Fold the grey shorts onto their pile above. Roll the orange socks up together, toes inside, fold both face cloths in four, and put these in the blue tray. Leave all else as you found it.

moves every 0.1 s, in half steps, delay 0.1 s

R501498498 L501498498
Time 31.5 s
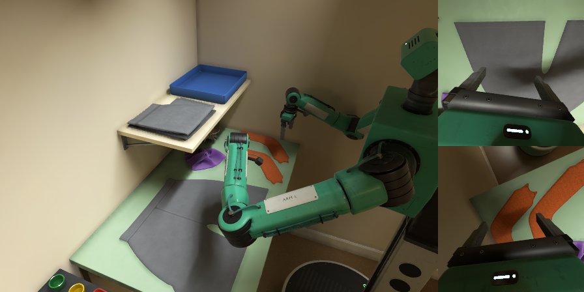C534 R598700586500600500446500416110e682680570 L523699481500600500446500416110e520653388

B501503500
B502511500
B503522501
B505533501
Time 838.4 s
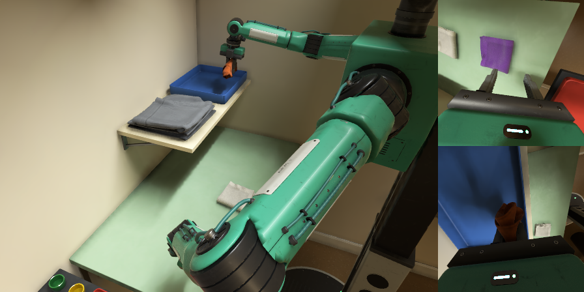C534 R517622602492600502593508463018e612580578 L491696389513593535466538414060e511580308

hold
hold
R503498499
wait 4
R503504499
R503512499499500497500
R503520499
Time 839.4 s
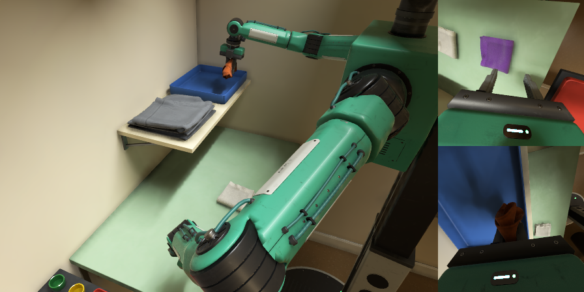C534 R517622602492600502593508463018e612580578 L491696389513593535466538414060e511580308

R503524499
R500526500
R500524500
R500524500
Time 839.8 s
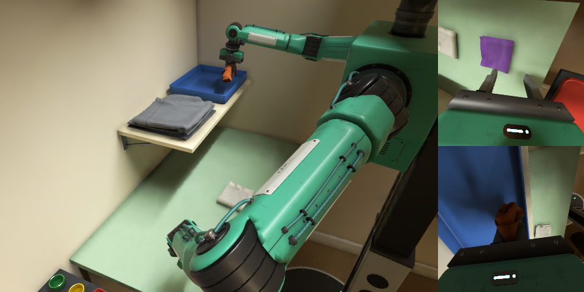C534 R517627602494600502593507463018e611582577 L491696389513593535466538414060e511580308

R499526502
R497526501499498497500
R496526502
R494524503
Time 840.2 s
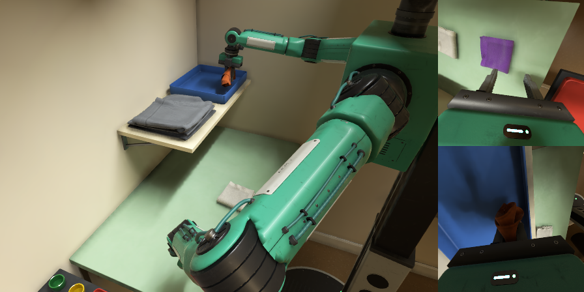C534 R516633602494600502593506463018e610584576 L491696389513593535466538414060e511580308

R492522502498500499500
R489520503
R487518506501500498500
R484516507501500498500
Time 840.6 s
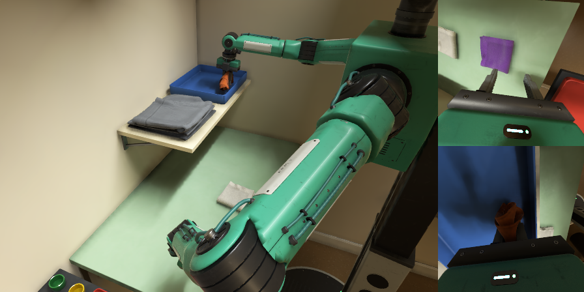C534 R514639603495600501593505463018e606586574 L491696389513593535466538414060e511580308

R484514507
R488510505
R493504505
R498502503
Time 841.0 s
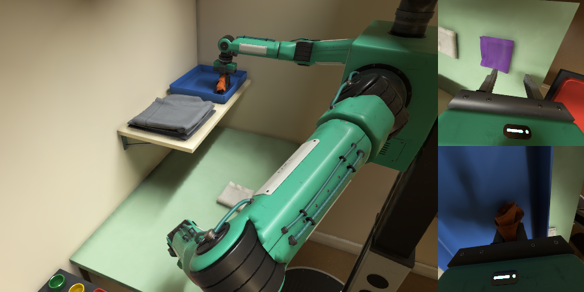C534 R510642604496600501593504463018e600586572 L491696389513593535466538414060e511580308

hold
R503500499
hold
hold
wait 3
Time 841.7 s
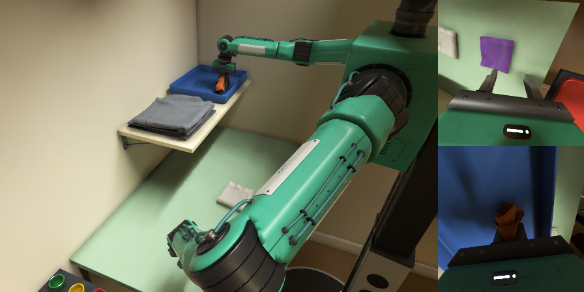C534 R509642605496600501593504463018e599586571 L491696389513593535466538414060e511580308

hold
R504500500500500500527
hold
R503498499
hold
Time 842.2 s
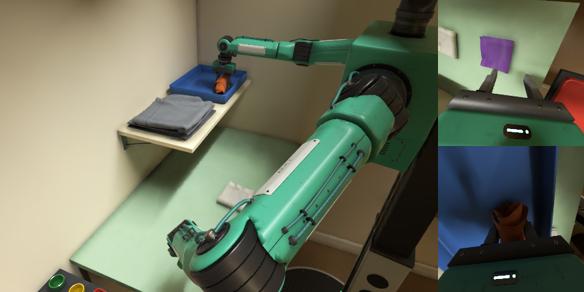C534 R509642605496600501593504463045e599586571 L491696389513593535466538414060e511580308

hold
hold
hold
R504496500
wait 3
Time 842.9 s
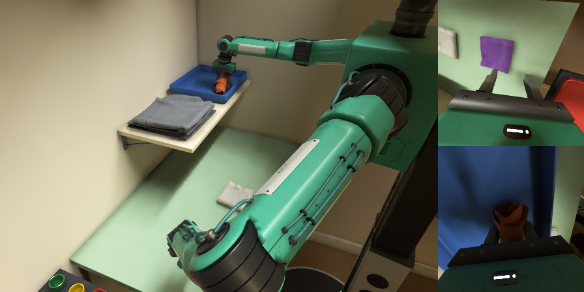C534 R509642605496600501593504463045e599586571 L491696389513593535466538414060e511580308

hold
hold
hold
R505496499
R507496500
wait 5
R503496499500500500540
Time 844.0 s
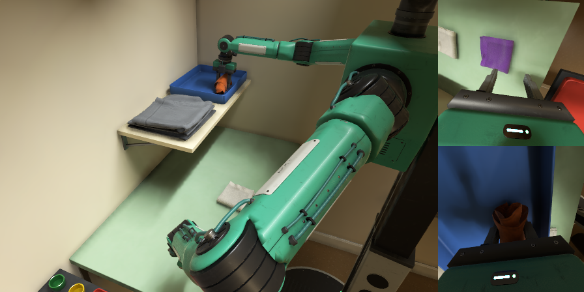C534 R510642605496600501593504463045e600586572 L491696389513593535466538414060e511580308

R503492499500500500540
R503490499499500502540
R503490499499500502523
R504490500500500500500
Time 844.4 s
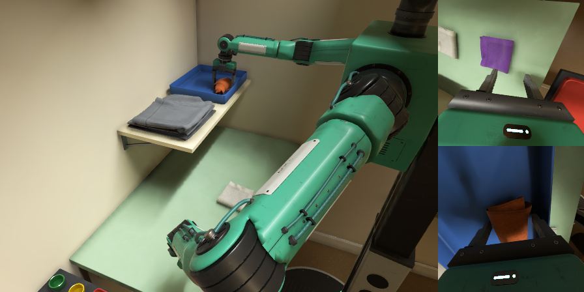C534 R509640605496600501593504463096e600585572 L491696389513593535466538414060e511580308

R504488500
R504490500
hold
R503496499
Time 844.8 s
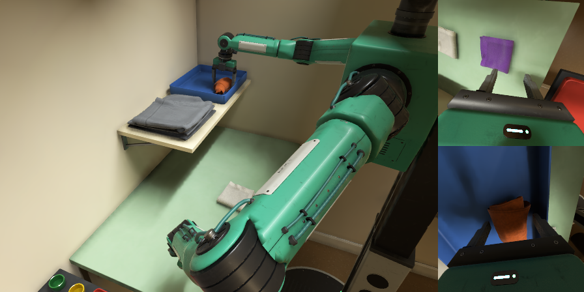C534 R510639605496600501593504463096e600585572 L491696389513593535466538414060e511580308

hold
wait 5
R504486500 L507498516
R505472499 L513498533
R505458499e494476506 L522496554503502499500
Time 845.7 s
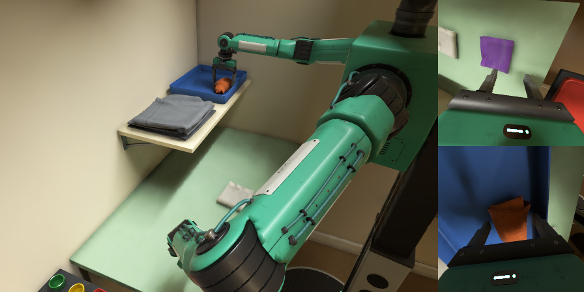C534 R510638605496600501593504463096e600584572 L491696390513593535466538414060e511581309

R505450499 L526496568
R505446499 L528498576503502499500
R505452496 L528498576503502499500
R508456491501502503500 L526500575503502499500
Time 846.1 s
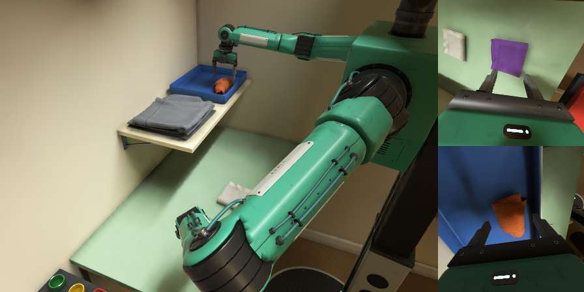C534 R510628605496600501593504463096e601580574 L496696404515592536465539415060e508586314

R510460483502506504500 L526500575504502498500
R517464466503510506500 L526506575505502499500
R521466447502510508500 L525510572
R524470435502510508500 L523514564503502499500
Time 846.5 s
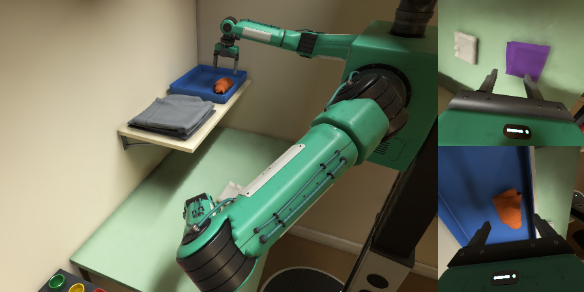C534 R511620601493600503591507459096e606578576 L501697420516591539464542417060e504594322

R525476429503510506500 L520516558503502499500e484532548
R524480426503510506500 L517516554503502499500
R525484424501510505500 L516516553503502499500
R525488424501510505500 L517518551503502499500
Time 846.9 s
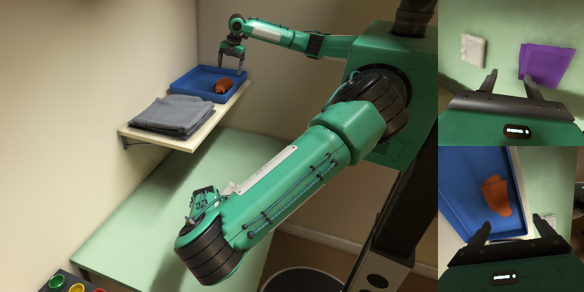C534 R516614586488599507587514453096e614581579 L505700433517590540463544418060e501601332

R527492425501512505500e520506505 L518516552503502499500
R530498425501514505500 L518516552503502499500
R531500426500516504500 L520516553503500499500
R531504423498518503500 L518516552503500499500
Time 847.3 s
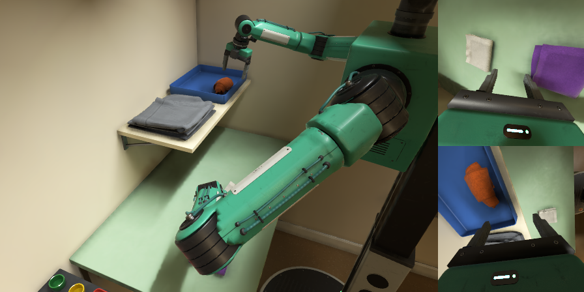C534 R521613571484598510582519445096e620582580 L508704445519589541462546419060e500608341

R530508425497520501500 L518514552503500499500
R530510425497518501500 L516516548503500499500e498522547
R531514426499518502500 L516516544503502499500
R530518427498518503500 L515514541503502499500
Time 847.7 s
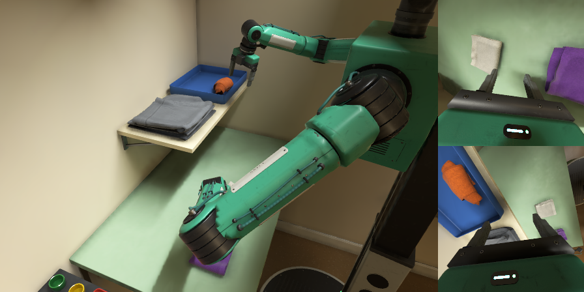C534 R527614555484598511573520435096e621586579 L512708456520588543463547420060e501614350

R530520427498518503500 L516514539503500499500
R531524430499518502500 L514514536503500499500
R531526435499516502500 L513514530
R523522448499512502500 L509510524
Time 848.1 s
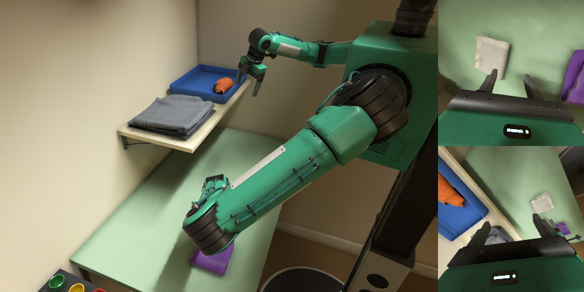C534 R534619540483598513563521425096e621591578 L515711464521587544463549421060e501619358

R515516465499508502500e495502497 L507506516503500499500
R510508483e496490502
Re499494502
hold
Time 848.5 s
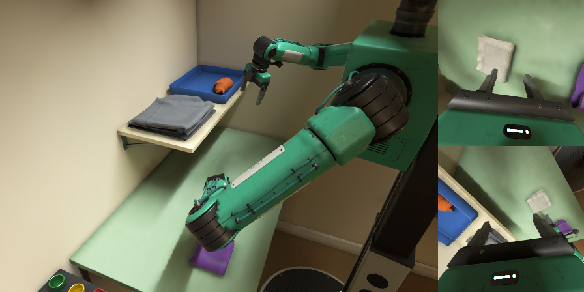C534 R537623532482597514557521421096e620592577 L516713468521586545463550422060e502621361

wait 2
L503498499
R501498498
R499498497
L501498498
hold
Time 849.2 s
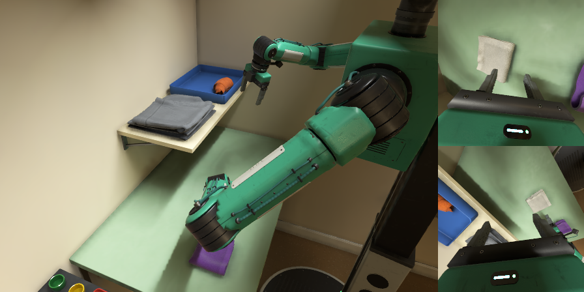C534 R537623532482598513558521421096e620592577 L516713468521586546463550422060e502621361

hold
R504498498
R502502497
R503508495497502501500
R502514492496504502500e504522493
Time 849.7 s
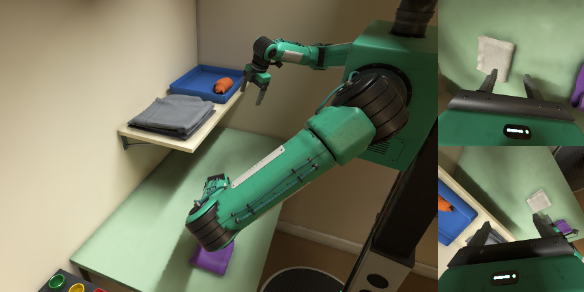C534 R537623532482598513558521421096e620593577 L516713468521586546463550422060e502621361

R502522489495504504500e506530490
R503528488494506503500e508538486
R505534484493508505500e514544483
R506540482492510507500e519552479
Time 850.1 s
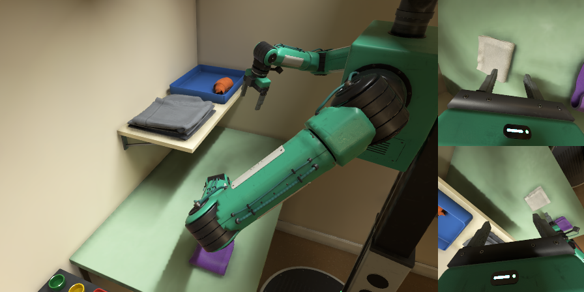C534 R537629530481598510554519418096e622598575 L516713468521586546463550422060e502621361

R508544482490510506500e523554476
R510548483490512506500e527558474
R511552481489514507500e534560469
R515556481489516507500e539564465
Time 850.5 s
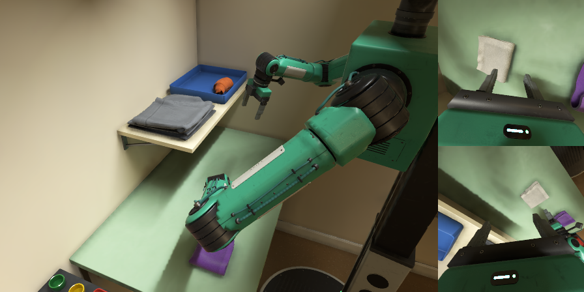C534 R538639526477597504546515412096e627610570 L516713468521586546463550422060e502621361

R519558483489518507500e545562461
R523560483490520506500e550562457
R529560486490522506500e555558453
R535562488491522504500e560556452
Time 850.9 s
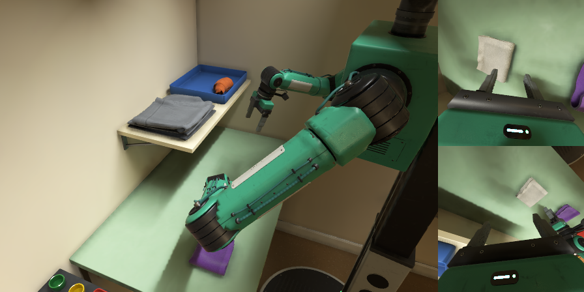C534 R542652523473596499533509406096e637623562 L516713468521586546463550422060e502621361

R538560490491522504500e562552448
R542560492492524502500e565546447
R544558495494526503500e568540447
R549556498495524501500e568534447
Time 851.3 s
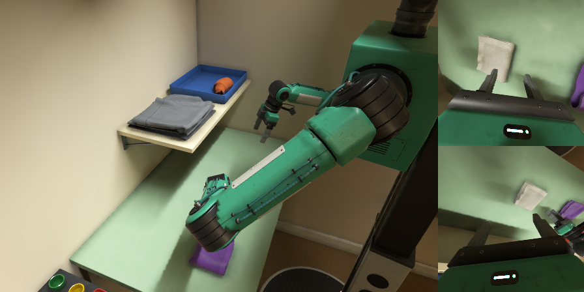C534 R550665521470595498516503401096e651634551 L516713468521586546463550422060e502621361

R554554499496522500500e567526448
R554550499498522499500e564520449
R555546501499522497500e560516452
R554542503499520497500e556512454
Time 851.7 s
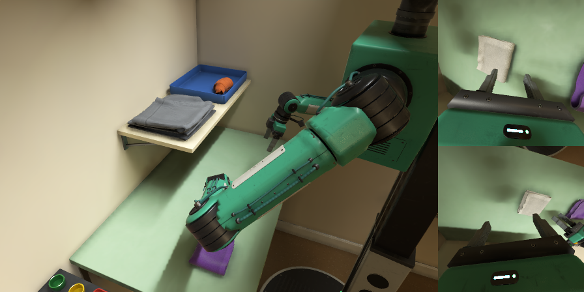C534 R561676521470595500499500400096e666640540 L516713468521586546463550422060e502621361

R551536504501518498500e552506458
R547530502501516498500e547504462
R545526503501514498500e540502467
R538522501502510497500e533500475
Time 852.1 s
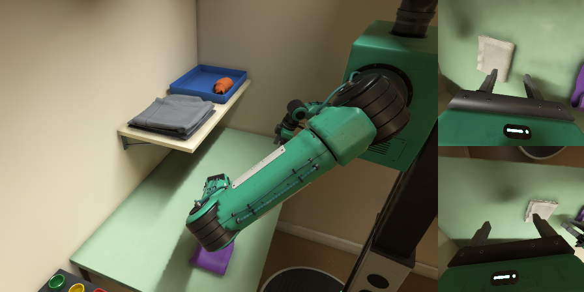C534 R572684522472596504486500401096e678641531 L516713468521586546463550422060e502621361

R531516502502508497500e523498481
R522512501501506498500e517498487
R513506501e509500492
R507502500
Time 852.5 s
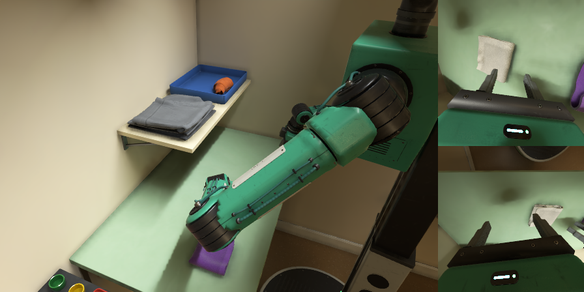C534 R577687523474596506480501402096e684641527 L516713468521586546463550422060e502621361

hold
hold
L504500505499502502500
L505502512496502502500
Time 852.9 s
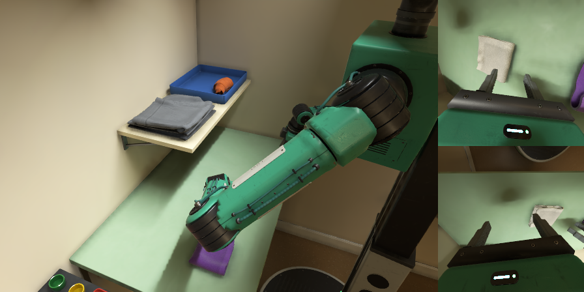C534 R578688523474596506480501402096e685641526 L516713468521587545463550422060e502621361

L509504521494502503500
L511506525491502504500
L512508528490502506500
L510510527490502506500
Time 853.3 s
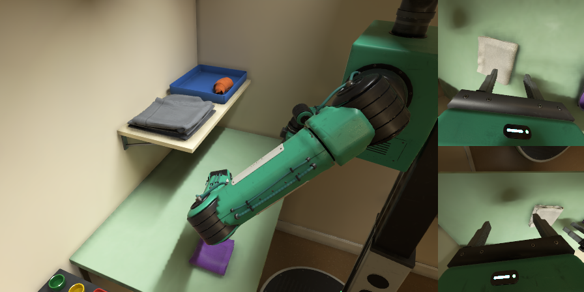C534 R578688523474596506480501402096e685641526 L518715473520589540460545420060e502622367

L510512527490502506500
R501498498 L508514526490502506500e502506549
L509516524490502506500e502504549
L507518520489502507500
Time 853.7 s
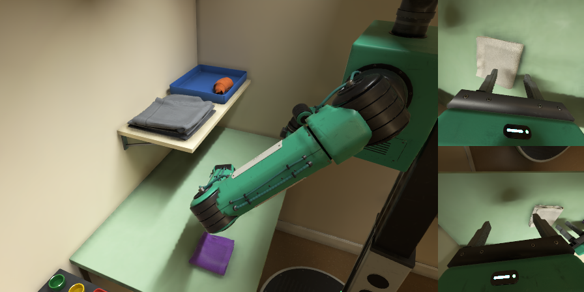C534 R578688523474596506480501402096e685641526 L519718479517593533457537418060e503624376

L509522517487504506500
L507524516487502506500
L503528511489502507500
L502530504490502506500
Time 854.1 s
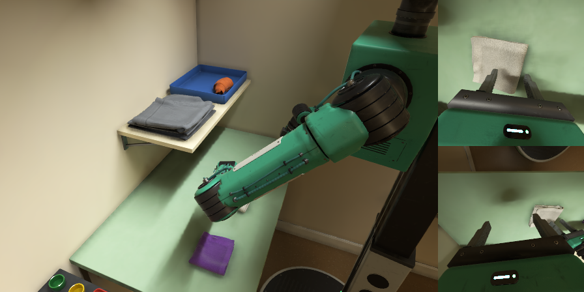C534 R578688523474596506480501402096e685641526 L521723483513596524454527415060e505626386

L503532502493500505500
L503530502495500504500
L501524498496500502500
L501514498
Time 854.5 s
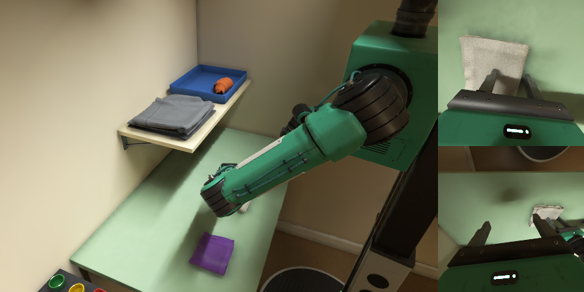C534 R578688523474596506480501402096e685641526 L521730484510598519453522414060e508629393

L502506497
L501502498
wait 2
L503502499503500499494
L503502502505500499500
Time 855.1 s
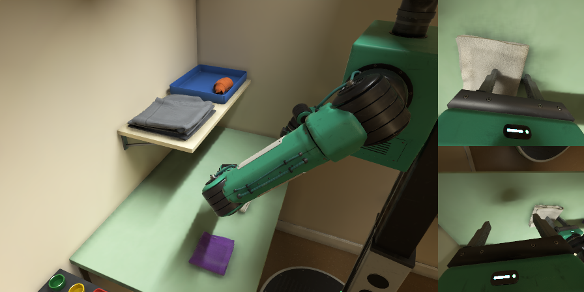C534 R578688523474596506480501402096e685641526 L521731484509598518453521414060e509630394

L504502505506500497494
L506500506506500497500
L506500506506500497494
L505500507506500497500
